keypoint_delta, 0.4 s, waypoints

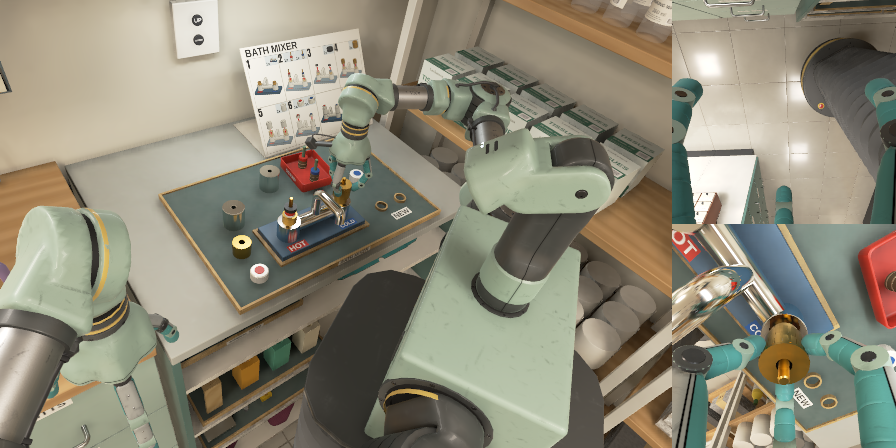R 117 693 847, 0 100 0, 44 0 90, 36, tips 0 -27 146, 24 12 146, -21 13 145. L -175 547 250, 0 100 0, 42 0 91, 142, tips 0 82 147, 71 -41 147, -71 -41 147. Base. Camera 818, 10 69 71, 99 -14 0

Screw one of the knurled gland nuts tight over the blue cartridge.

R499501500484501553517501449t500515494i481488491m518490492 L500500500 B500500500
